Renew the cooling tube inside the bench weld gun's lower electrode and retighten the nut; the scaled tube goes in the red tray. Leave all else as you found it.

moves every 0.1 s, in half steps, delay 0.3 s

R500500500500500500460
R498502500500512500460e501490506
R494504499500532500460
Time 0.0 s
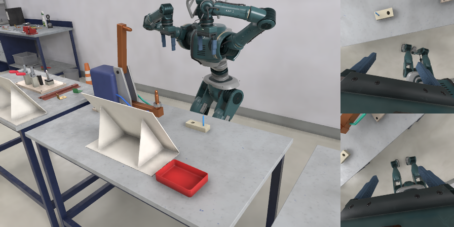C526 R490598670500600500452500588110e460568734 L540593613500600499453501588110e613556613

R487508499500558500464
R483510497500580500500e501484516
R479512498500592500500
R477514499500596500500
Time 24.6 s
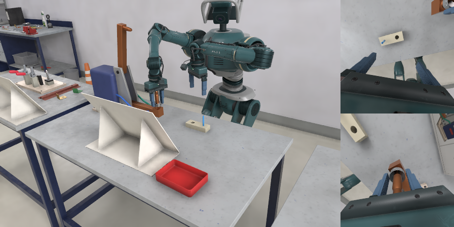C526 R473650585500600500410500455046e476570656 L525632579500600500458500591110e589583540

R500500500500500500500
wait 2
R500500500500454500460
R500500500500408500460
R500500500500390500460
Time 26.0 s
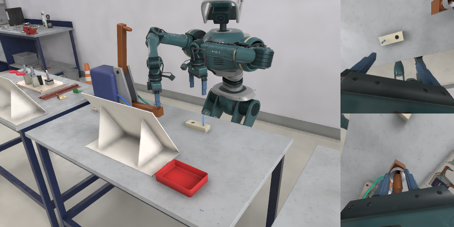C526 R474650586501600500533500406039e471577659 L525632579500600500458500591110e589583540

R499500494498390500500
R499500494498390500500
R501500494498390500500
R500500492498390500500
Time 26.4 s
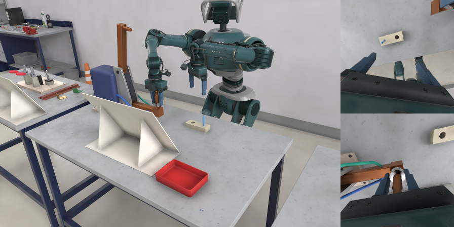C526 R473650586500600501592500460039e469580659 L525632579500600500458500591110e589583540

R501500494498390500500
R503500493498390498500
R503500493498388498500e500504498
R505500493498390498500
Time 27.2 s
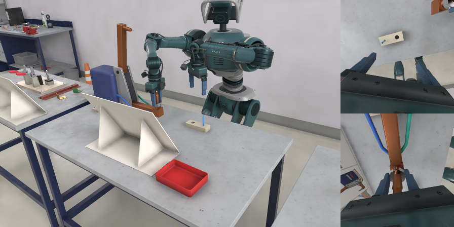C526 R473650586499600500535500594039e468585660 L524632579500600500458500591110e589583540

R505500497500390498500
R506498499500390500500
R506498499500388500500
R506496499502388500500
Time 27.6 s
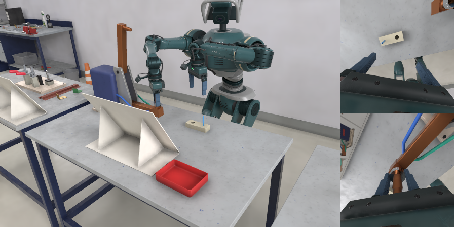C526 R473650585500600500456500590039e467588660 L524632579500600500458500591110e589583540

R504494499502398500500
R504494501500434500500
R502494502500474500500
hold
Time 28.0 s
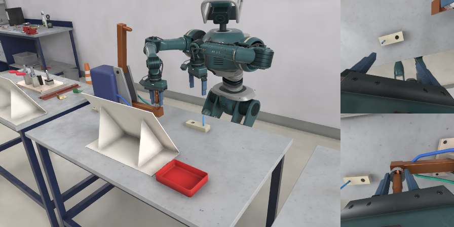C526 R473650585500600500405500531039e466590660 L524632579500600500458500591110e589583540

hold
R502496502500546500514e502490500
R502498502500592500507
R502500502500610498500
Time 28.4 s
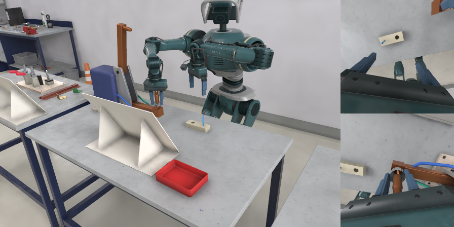C526 R473650585500600500402500520039e466590660 L524632579500600500458500591110e589583540

R500504500500610498500
R498504500500612500500
R500502500502610500500e505488497
R502500500500610500500
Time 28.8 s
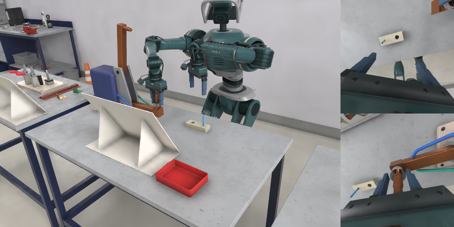C526 R473650585500600499441500580046e467588660 L525632579500600500458500591110e589583540

R500498498500610500500
R500500500500608498500
R500500500500608500500
R500500502500610500500e504484499
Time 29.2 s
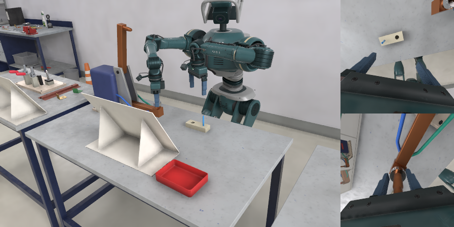C526 R473650585500600500519500598046e467586660 L525632579500600500458500591110e589583540

R502500500500610500500
R500500500500610500500
R500500500500610500500
R500500500500612500500
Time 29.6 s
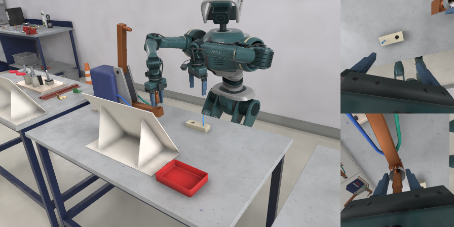C526 R473650585500600500584500554046e468583659 L525632579500600500458500591110e589583540

R500500500500610500500
R500500500500608500500e508482498
R500500500500610500500
R500498500500612500500
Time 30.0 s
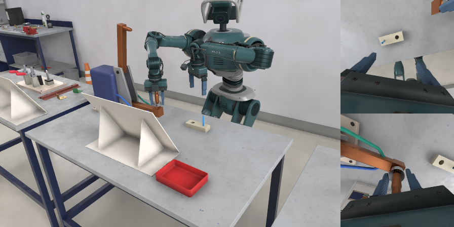C526 R473650585500600500597500476046e469581659 L525632579500600500458500591110e589583540

R500500500500610500500
R500500500500610500500
R500500500500610500500
R500500500500608500500
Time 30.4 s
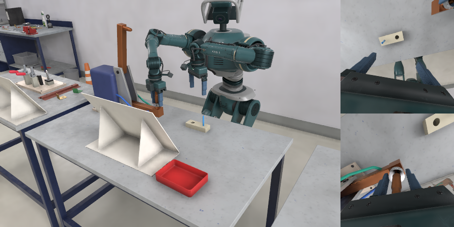C526 R473650585500600500549500413046e471578659 L525632579500600500458500591110e589583540

R500500500500610500500e515478493
R500500500500610500500
R502498500500610500500
R500500500500610500500
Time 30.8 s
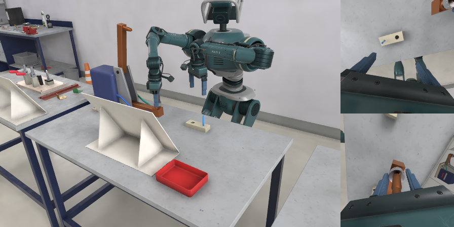C526 R473650585500600500470500405046e473574658 L524632579500600500458500591110e589583540

R500500500500602500500
R500500500500566498500
hold
R498500500500504500500
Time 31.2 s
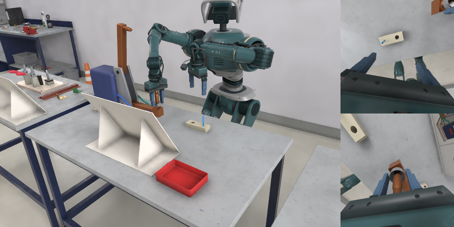C526 R473650585499600500411500455046e476570656 L525632579500600500458500591110e589583540

hold
hold
R500500500500454500460
R500500500500408500460
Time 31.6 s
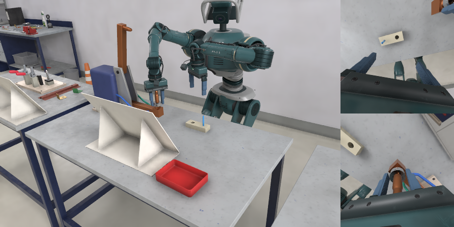C526 R473650585500600500406500465046e476570656 L525632579500600500458500591110e589583540

R500500500500390500460
R500500500500390500462
R500500498500390500500
R498500498500390500500
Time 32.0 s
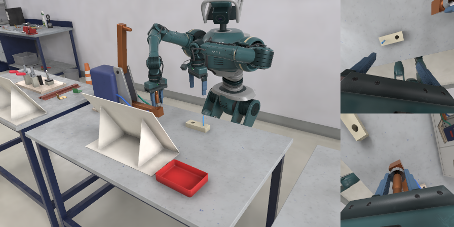C526 R473650585500600500437500422038e474573657 L525632579500600500458500591110e589583540

R498500498500390500500
R497500497500390500500
R497500497498390500500e494510501
R497500497498390500500
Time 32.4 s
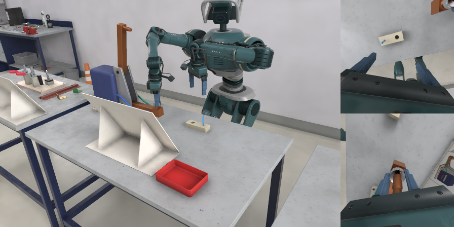C526 R474650585500600500514500401038e471577658 L525632579500600500458500591110e589583540

R499500494498390500500
R499500494498390500500
R499500494498390500500
R501500494498390500500
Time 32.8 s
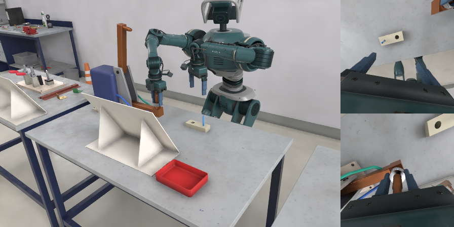C526 R473650586500600501582500442038e470579659 L525632579500600500458500591110e589583540

R501500494498390500500
R501500494498390500500
R503500493498390500500
R503500493498388500500
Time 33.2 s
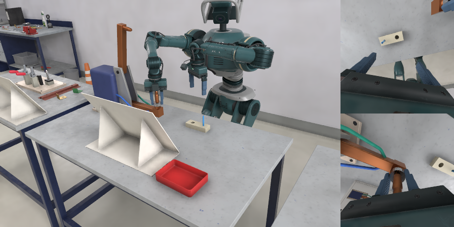C526 R473650586500600501598500520038e468583660 L524632579500600500458500591110e589583540

R505500493500388500500e502506498
R505500495500390498500
R505500495500388498500
R505500495500388500500
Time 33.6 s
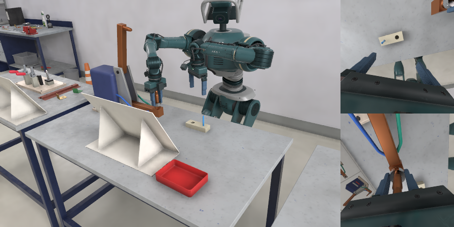C526 R473650586500600501553500585038e467585660 L524632579500600500458500591110e589583540

R505500497500388498500
R505500497500390498500
R506498499500388500500
R506498499500388500500
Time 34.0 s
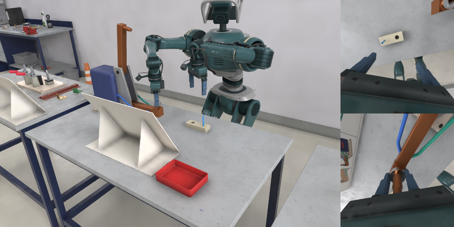C526 R473650585500600500474500597038e467587660 L524632579500600500458500591110e589583540

R504496499500390500500e501500496
R504494499500398500500
R504494499500434500500
hold
